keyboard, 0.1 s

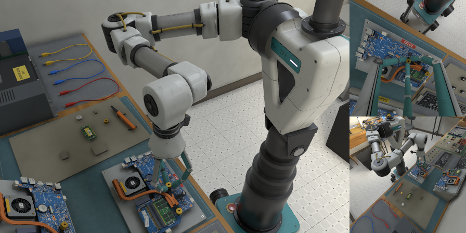R -19 650 443, 0 100 0, 46 0 -89, 10, tips 0 -9 199, 11 7 199, -10 6 200. Base. Camera 694, 0 68 74, 100 0 0

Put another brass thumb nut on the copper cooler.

> w1 e13 x10
